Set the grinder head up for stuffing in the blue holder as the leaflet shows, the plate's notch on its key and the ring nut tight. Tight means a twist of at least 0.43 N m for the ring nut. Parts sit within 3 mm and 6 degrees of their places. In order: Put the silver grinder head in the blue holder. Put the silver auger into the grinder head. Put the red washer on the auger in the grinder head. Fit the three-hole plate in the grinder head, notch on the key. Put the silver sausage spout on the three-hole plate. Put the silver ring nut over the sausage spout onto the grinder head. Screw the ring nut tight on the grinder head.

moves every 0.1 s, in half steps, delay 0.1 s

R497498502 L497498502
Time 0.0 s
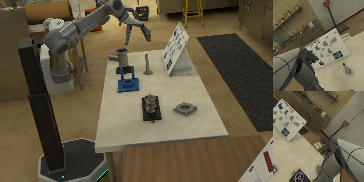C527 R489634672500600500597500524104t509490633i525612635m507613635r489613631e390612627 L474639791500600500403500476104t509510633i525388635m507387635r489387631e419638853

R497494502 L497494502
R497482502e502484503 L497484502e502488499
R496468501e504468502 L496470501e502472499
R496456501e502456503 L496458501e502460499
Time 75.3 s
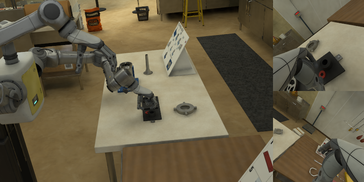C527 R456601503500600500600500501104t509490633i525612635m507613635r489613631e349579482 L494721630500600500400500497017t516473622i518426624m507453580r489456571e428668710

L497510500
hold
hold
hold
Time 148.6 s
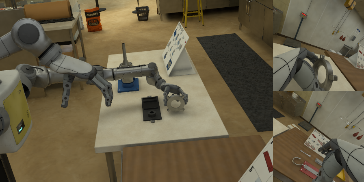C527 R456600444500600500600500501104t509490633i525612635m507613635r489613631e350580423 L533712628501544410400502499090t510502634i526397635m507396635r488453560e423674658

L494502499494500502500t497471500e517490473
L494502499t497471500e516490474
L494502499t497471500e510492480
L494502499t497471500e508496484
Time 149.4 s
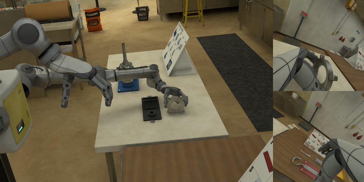C527 R456600444500600500600500501104t509490633i525612635m507613635r489613631e350580423 L534715628501541409400501500090t510503634i526397635m508396635r488453560e426673653

Lt497470500m500515500e499500496
Lt497471500
L493496497t497470500
Lt497470500
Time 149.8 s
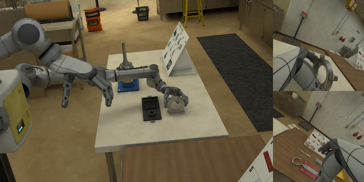C527 R456601444500600500600500501104t509490633i525612635m507613635r489613631e350580423 L534715628501541409400501500089t510503633i526397635m508396635r488453560e426674653

Lt497471500
Lt497477501i498513501m500512500
L493498497t499491501i499505501m500505500
Lt500501500i500499500m500499500
hold
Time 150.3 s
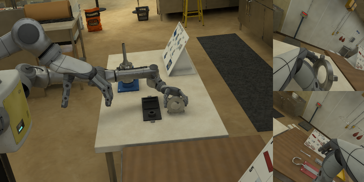C527 R456600444500600500600500501104t509490633i525612635m507613635r489613631e350580423 L534715628501541409400501500091t510504633i527397636m508396635r488453560e426674653

L494498499i500499500m500499500
Lt500500501i500499500m500499500
Lt500502500i500498500m500498500
Lt499505500i499495500m500494500r500501503
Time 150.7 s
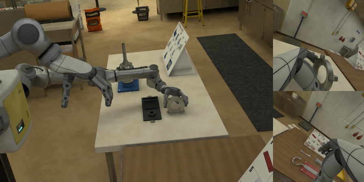C527 R456600444500600500600500501104t509490633i525612635m507613635r489613631e350580423 L533715628501541409400501500095t509506633i527394635m508394635r488453560e426674652

Lt499506499i499494500m499494500r501502506
L495492506t499504499m499495500r501503507
L496486515t500501500i500498500r500502507
L496480515500500497500t500499500r500501505e518486480
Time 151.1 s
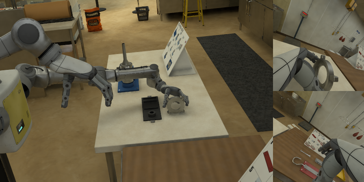C527 R456600444500600500600500501104t509490633i525612635m507613635r489613631e350580423 L534715629501541409400501500104t509511633i526388635m507388635r489456567e427673652

L493482517502500499500e507510485
L490482527510500500500i500499500e490532503
L491474531521500502500r500500501e481528519
L495464524530500500500
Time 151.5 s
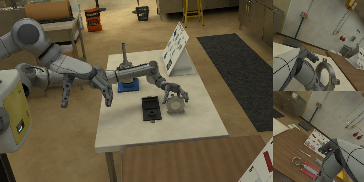C527 R456601444500600500600500501104t509490633i525612635m507613635r489613631e350580423 L534711635501545411400501500104t509511633i526388635m507387635r489457571e428674650

L496464508534500500500
L496468498536502499500
L496470495539502499500
L497472492539502499500
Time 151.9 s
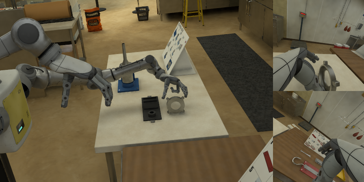C527 R456600444500600500600500501104t509490633i525612635m507613635r489613631e350580423 L533706637500567425400500501104t509510633i526388635m507387635r489457571e423678656

L496474488539500499500
L497476485536500499500
L496478481536502499500
L496480478537502500500
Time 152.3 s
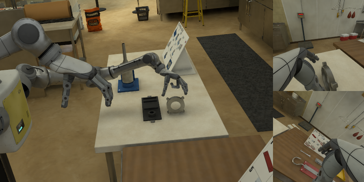C527 R456600444500600500600500501104t509490633i525612635m507613635r489613631e350580423 L533702635500585447400500501104t509510633i526388635m507387635r489457571e421677659

L498480477539500499500
L497484475538500497500
L497488475538500497500
L498492474539500499500
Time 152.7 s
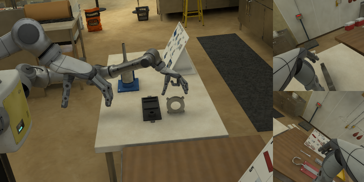C527 R456601444500600500600500501104t509490633i525612635m507613635r489613631e350580423 L533699632500596473400501501104t509510633i526388635m507387635r489457571e423674658

L497494472537500500500
L496496471537500500500
L496498471539500499500
L496500471539502499500
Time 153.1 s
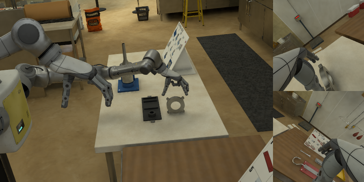C527 R456601444500600500600500501104t509490633i525612635m507613635r489613631e350580423 L533698627500600500400500501104t509510633i526388635m507387635r489457571e426672654

L497500472539502499500e520484470
L496504474537500500500
L497506475536500499500
L498512477539500499500
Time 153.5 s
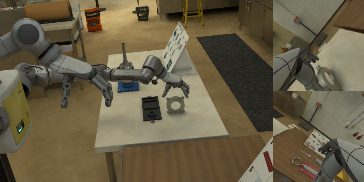C527 R456600444500600500600500501104t509490633i525612635m507613635r489613631e350580423 L533699622501596528400500501104t509510633i526388635m507387635r489457571e430670649

L496514478539500499500
L496518478539500499500
L498518480536500499500
L497518485537500500500
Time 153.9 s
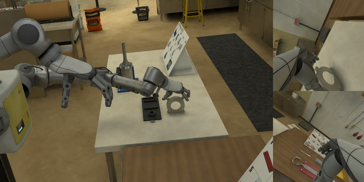C527 R456601444500600500600500501104t509490633i525612635m507613635r489613631e350580423 L533702618501584554400500501104t509510633i526388635m507387635r489457571e433670640

L496522488539500499500
L497524490539500499500
L498524494536502499500
L498524497536502499500
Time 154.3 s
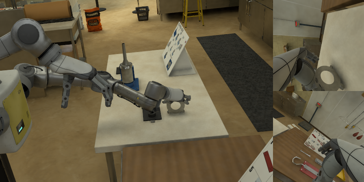C527 R456601444500600500600500501104t509490633i525612635m507613635r489613631e350580423 L533706616501566575400500501104t509510633i526388635m507387635r489457571e435672632

L496524498533500498500
L497514500522500499500
hold
hold
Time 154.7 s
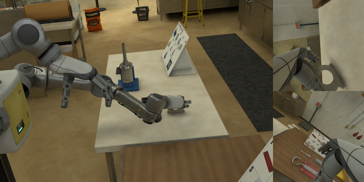C527 R456601443500600500600500501104t509490633i525612635m507613635r489613631e350580423 L533709616502550587400500502104t509510633i526388635m507387635r489457571e436675625

hold
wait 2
L498500504
hold
hold
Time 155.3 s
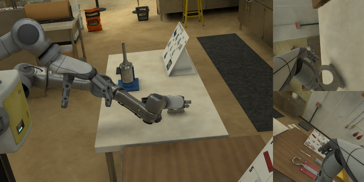C527 R456601444500600500600500501104t509490633i525612635m507613635r489613631e350580423 L533709616502550586400500502104t509510633i526388635m507387635r489457571e436675625

hold
L497508517504500502500
L498518531505502504500
L499522536504502502500
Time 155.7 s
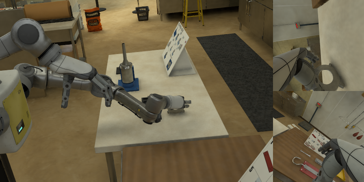C527 R456601443500600500600500501104t509490633i525612635m507613635r489613631e350580423 L533710617502549587400500502104t509510633i526388635m507387635r489457571e436676625

L499518536501502502500e496502515
L498514531501500502500
L498510524
L498506514
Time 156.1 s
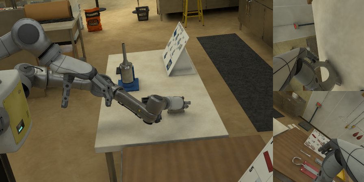C527 R456600444500600500600500501104t509490633i525612635m507613635r489613631e350580423 L533714624502547588400498503104t509510633i526388635m507387635r489457571e434676629

L497500507
hold
hold
Lt500496501i500505501m500503500
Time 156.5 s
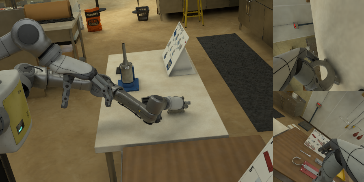C527 R456601444500600500600500501104t509490633i525612635m507613635r489613631e350580423 L533715626501547588400498503104t509510633i526388635m507387635r489457571e434677630

Lt501495501i500506501m500505500
Li500506500
Lt500501500i500504500m500505500
Li500498500m500505500
Lm500505500
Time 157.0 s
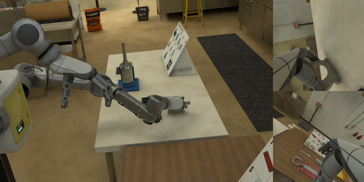C527 R456601444500600500600500501104t509490633i525612635m507613635r489613631e350580423 L533715626501547588400498503100t509509633i526394635m507392635r489457571e434677630

Lt500491503i499506501r500500499
Lt500479504i499514502m500509501r500500497
Lt500469503i499518501m500513500
Lt500471503i499514501m500514500r500500497
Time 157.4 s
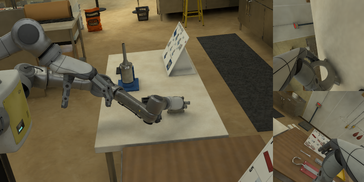C527 R456601444500600500600500501104t509490633i525612635m507613635r489613631e350580423 L533715626501547588400498503095t509507634i526396636m507395635r489457570e434677630

Lt500472503r500500497
Lt499475502i499515501m499515499r500500497
L497496502t499476502r500500497
L497478502497500500500t499475502r500499497
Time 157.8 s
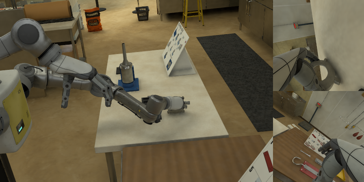C527 R456601444500600500600500501104t509490633i525612635m507613635r489613631e350580423 L533715626501547588400498503091t510503635i526396636m507395636r489457566e434677630

L498458504493500497500t499475502r500499497
L499450508484496495500t499475502r500499497
L497456510473492493500t499475502m500514500
L498468514467490492500t499475502r500499498
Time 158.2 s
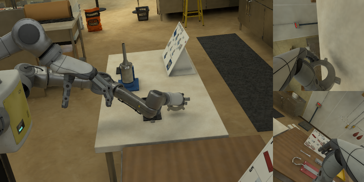C527 R457601444500600500600500501104t509490633i525612635m507613635r489613631e350580423 L533709626502552585400500502090t510503635i527397636m506396635r489455563e434674633

L498478514464490491500t498475502i497515501
L497484517464490491500t498475502r500498499
L496484515464490491500t498475502e493494525
L497482517466490490500t498475502e493492525
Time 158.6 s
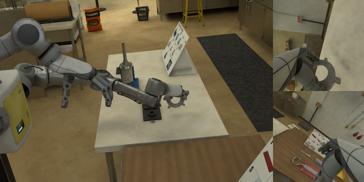C527 R456601444500600500600500501104t509490633i525612635m507613635r489613631e350580423 L533706628500572569400505494090t510503635i526397636m506396636r489454561e433673639

L497482517466490490500t498475502m501514499
L497484517465490493500t498475502
L496486515465490493500t498476502
L497484517466490490500t498476502
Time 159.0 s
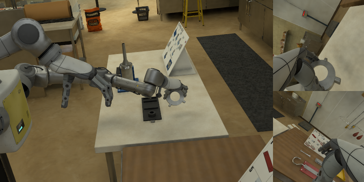C527 R456600444500600500600500501104t509490633i525612635m507613635r489613631e349580423 L533704631501588548402509485090t510503635i526397636m507396636r489453560e430672645

L496484518466490490500t498475502
L496484518464490491500t498475502
L496486518464490491500t497475502
L496486515466490490500t497475502
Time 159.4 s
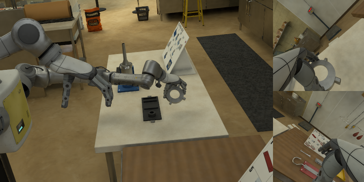C527 R456601444500600500600500501104t509490633i525612635m507613635r489613631e349580423 L533701633504597525404510475090t510503635i526397636m507397635r489453560e427674651

L496486515466490490500t497475502m501513500
L496486518464490491500t497475502e485506523
L496488518464490491500t497475502
L495488516466490490500t497475502
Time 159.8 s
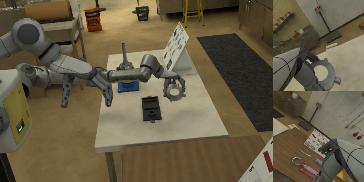C527 R456601444500600500600500501104t509490633i525612635m507613635r489613631e350580423 L533700635510600499407509465090t510503635i526397636m507397636r489453560e423676656

L495488516466490490500t497476502
L495488516465490493500t497476502
L496488515465490493500t497476502
L496490515467490492500t497476502
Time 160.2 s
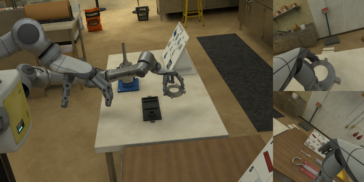C527 R456600444500600500600500501104t509490633i525612635m507613635r489613631e350580423 L533698638517595475410505457090t510504635i526397636m507397636r489453560e419680660

L495492514473492493500t497476502
L496492508484496495500t497476502
Lt497476502
L497496500t496476502
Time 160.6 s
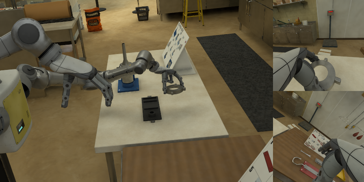C527 R456600444500600500600500501104t509490633i525612635m507613635r489613631e350580423 L533696640524588458413500451090t510504635i526397636m507397636r489453560e416684662

Lt496476502
Lt496476502
Lt496476502
L496494498t496476502
Lt496476502
